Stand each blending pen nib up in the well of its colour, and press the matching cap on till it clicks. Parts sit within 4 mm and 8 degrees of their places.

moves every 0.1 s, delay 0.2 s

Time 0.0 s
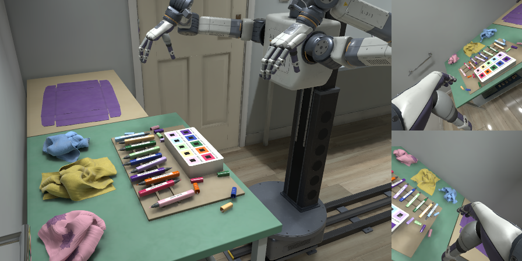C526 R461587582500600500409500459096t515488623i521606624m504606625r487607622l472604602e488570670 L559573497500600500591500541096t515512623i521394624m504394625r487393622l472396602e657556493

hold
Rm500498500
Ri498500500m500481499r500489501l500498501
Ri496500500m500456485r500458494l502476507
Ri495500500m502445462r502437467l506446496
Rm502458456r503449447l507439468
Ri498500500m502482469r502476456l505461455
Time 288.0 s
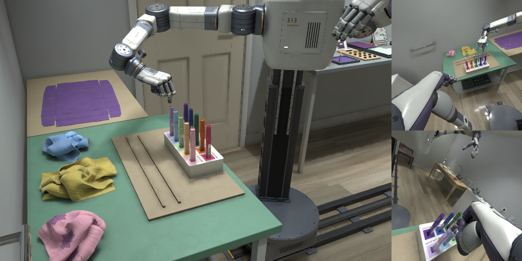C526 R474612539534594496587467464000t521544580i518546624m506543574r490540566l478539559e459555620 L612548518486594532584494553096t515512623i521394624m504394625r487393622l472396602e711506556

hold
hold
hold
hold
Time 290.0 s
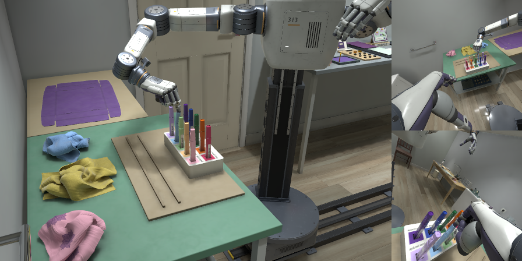C526 R479617529536593495587465465000t521544580i516557627m506543574r490540566l478539559e458557609 L613548519486594531584495553096t515512623i521394624m504394625r487393622l472396602e711506556

R503516498i502489497
R503516498i502488496
R499516499i502487496
R494516501i502489496
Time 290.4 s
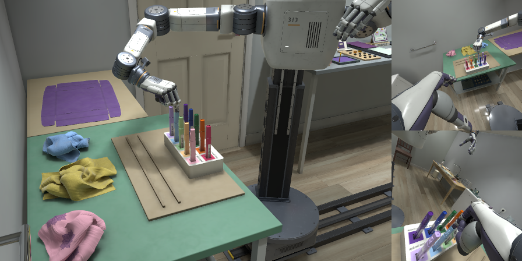C526 R480617528536593495587465465000t521544580i517553626m506543574r490540566l478539559e458557609 L613548519486594531584495553096t515512623i521394624m504394625r487393622l472396602e711506556

R491517503
R491515503i501489496
R495506502
R500497501i502485494
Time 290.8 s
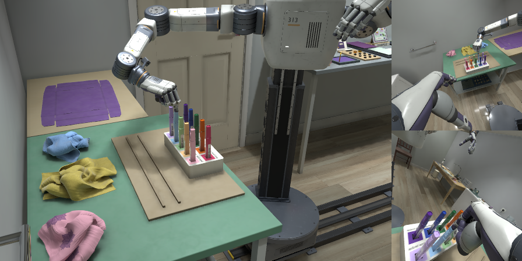C526 R479617528536593495587465465000t521544580i517552626m506543574r490540566l478539559e458557608 L613548519486594531584495553096t515512623i521394624m504394625r487393622l472396602e711506556

R502491499
R503488499i501493497
R503490500i499504502
Ri499506503
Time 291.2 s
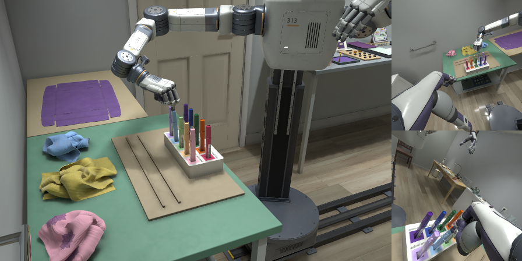C526 R478615528535594496587466464000t521544580i519539621m506543574r490540566l478539559e458556610 L612549518487594532584494553096t515512623i521394624m504394625r487393622l472396602e711506556

Ri499506502
Ri500502501
hold
Ri500502501
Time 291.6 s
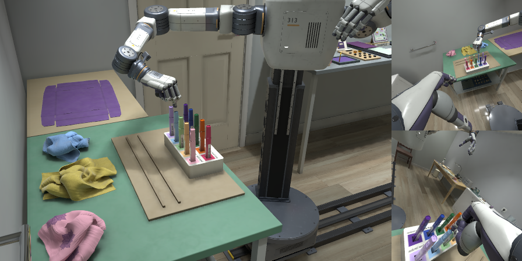C526 R479613528534594496587467464000t521544580i518545624m506543574r490540566l478539559e458556610 L613548518486594532584494553096t515512623i521394624m504394625r487393622l472396602e711506556

R499498500
R493492501
R486484501
R476475502
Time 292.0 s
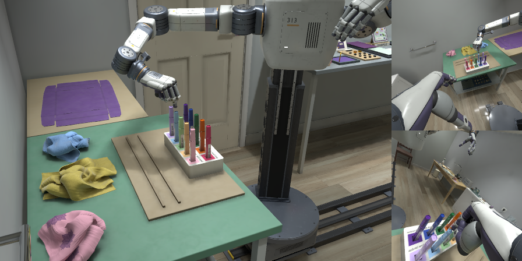C526 R479612528534594497587467465000t521544580i518547624m506543574r490540566l478539559e458556610 L612548518486594532584494553096t515512623i521394624m504394625r487393622l472396602e711506556

R470470503
R472474504
R478479503
R488489501
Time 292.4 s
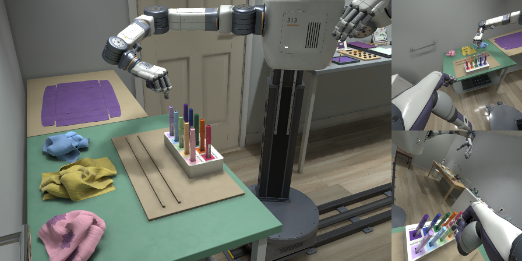C526 R469602529534594496587467464000t521544580i518547624m506543574r490540566l478539559e458556610 L612548518486594532584494553096t515512623i521394624m504394625r487393622l472396602e711506556

hold
hold
R500500500
hold
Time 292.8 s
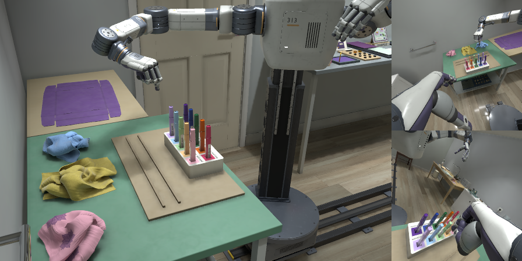C526 R464598530534594497587467464000t521544580i518547624m506543574r490540566l478539559e458556609 L612548518486594532584494553096t515512623i521394624m504394625r487393622l472396602e711506556

Rt500500502i499504501m500500501
Rt500499514i498518504m500501511r500499505l500499501
Rt497483537i498538504m499509532r499502527l501497514
Rt495455541i501546501m498538546r498529551l498510539
Rt495446526i504539497m498559537r498557549l495544547
Rt497461508i504524496m499552518r499558528l493565527
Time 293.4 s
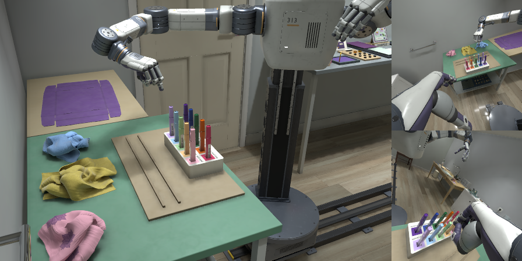C526 R464598530534594496587467464022t518529616i516579629m505553607r489542595l479536577e458556609 L612548518486594532584494553096t515512623i521394624m504394625r487393622l472396602e711506556

Rt499481499i503516496m500529503r500535507l496549506
Rm500510500r500517498l499526494
Rr500509498l500510496
Rl500506497
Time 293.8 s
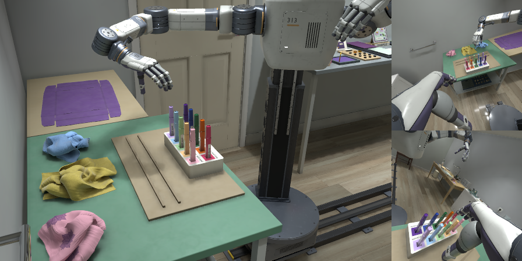C526 R464598530534594496587467464096t515488623i520602625m504605626r488600623l472598605e458556609 L612548518486594532584494553096t515512623i521394624m504394625r487393622l472396602e711506556

hold
Rt500499500
hold
hold
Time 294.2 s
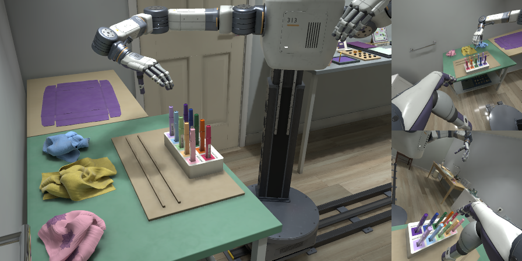C526 R464598530534594496587467464096t515488623i521603625m504606626r488606622l472603603e458556609 L612548518486594532584494553096t515512623i521394624m504394625r487393622l472396602e711506556

hold
hold
hold
hold
